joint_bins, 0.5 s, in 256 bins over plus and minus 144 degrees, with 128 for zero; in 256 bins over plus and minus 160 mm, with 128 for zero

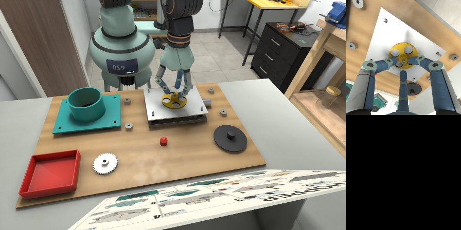R joints -23 23 103 -5 46 -67, 438 191 96, 1 0 -100, -6 100 0, 33, tips 0 -24 147, 21 12 146, -21 12 146. Torso joints 273. Base. Camera 915 94 470, -69 14 -71, 15 99 5

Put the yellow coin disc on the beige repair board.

128 130 129 128 125 128 59 128 128 128 128 128 128 128 128 128 128 128 128 128
